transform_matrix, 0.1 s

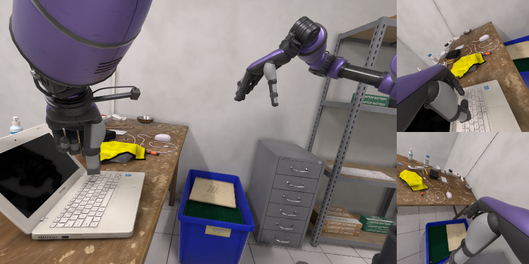R 660 68 332, 0 0 -100, 100 0 0, 168, tips 26 -19 216, 37 182 218, 7 183 219, -22 184 213, -49 181 180. L 776 750 66, -2 -12 -99, -96 26 -1, 5, tips 29 -59 195, 31 -105 198, 11 -75 125, -17 -71 109, -38 -68 101. Camera 172 932 350, 68 -70 -22, -69 -71 13
right matrix: -0.001 1.000 -0.003 0.660 1.000 0.001 -0.003 0.068 -0.003 -0.003 -1.000 0.332; gripper: 0.168; thumb: 0.026 -0.019 0.216; index: 0.037 0.182 0.218; middle: 0.007 0.183 0.219; ring: -0.022 0.184 0.213; little: -0.049 0.181 0.180
left matrix: -0.264 -0.964 -0.017 0.776 -0.957 0.265 -0.119 0.750 0.120 -0.015 -0.993 0.066; gripper: 0.005; thumb: 0.029 -0.059 0.195; index: 0.031 -0.105 0.198; middle: 0.011 -0.075 0.125; ring: -0.017 -0.071 0.109; little: -0.038 -0.068 0.101

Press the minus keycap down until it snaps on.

right matrix: 0.000 1.000 0.001 0.660 1.000 0.000 -0.001 0.067 -0.001 0.001 -1.000 0.332
left matrix: -0.127 -0.992 -0.021 0.771 -0.985 0.129 -0.118 0.746 0.120 0.005 -0.993 0.075; middle: 0.010 -0.075 0.129; ring: -0.017 -0.071 0.113; little: -0.037 -0.068 0.103
